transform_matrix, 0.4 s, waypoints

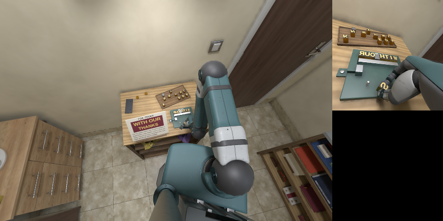R 380 137 33, 0 32 -95, 99 -10 -3, 4, tips 16 33 124, 16 60 125, 6 44 63. Base. Head 14 63. Camera 0 188 950, 44 11 -89, 24 -97 0
matrix: 0.105 0.995 0.003 0.380 0.942 -0.100 0.322 0.137 0.320 -0.031 -0.947 0.033; gripper: 0.004; thumb: 0.016 0.033 0.124; index: 0.016 0.060 0.125; middle: 0.006 0.044 0.063
base: 0.000 0.000 0.000
head: 0.245 1.104

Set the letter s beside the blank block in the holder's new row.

matrix: -0.248 0.968 -0.050 0.381 0.966 0.250 0.057 0.138 0.068 -0.034 -0.997 0.031; gripper: 0.000; thumb: 0.016 0.041 0.122; index: 0.017 0.053 0.123; middle: 0.006 0.044 0.064
head: 0.243 1.103
